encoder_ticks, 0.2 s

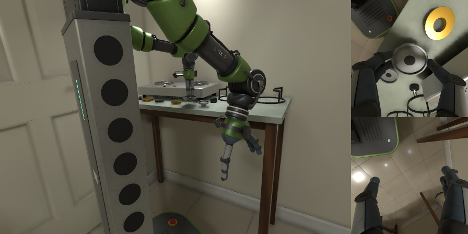R joints 8 -25 79 -4 -79 -6, 193 -238 751, 25 0 -97, 97 0 25, 126, tips 0 -75 146, 12 74 147, -12 74 147. L joints -8 -15 93 -40 -65 -102, 378 244 869, -1 0 -100, 54 84 0, 68, tips 0 44 145, 12 -41 147, -12 -41 147. Torso joints 831. Base. Camera -250 -578 1056, 52 81 -28, 83 -56 -6
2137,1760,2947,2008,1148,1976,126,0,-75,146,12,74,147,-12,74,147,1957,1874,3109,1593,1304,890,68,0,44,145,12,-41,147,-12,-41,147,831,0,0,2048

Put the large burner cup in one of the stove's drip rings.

2137,1760,2946,2008,1148,1976,126,0,-75,146,12,74,147,-12,74,147,2015,1857,3229,1628,1256,781,53,0,29,143,12,-27,145,-12,-28,145,831,0,0,2048
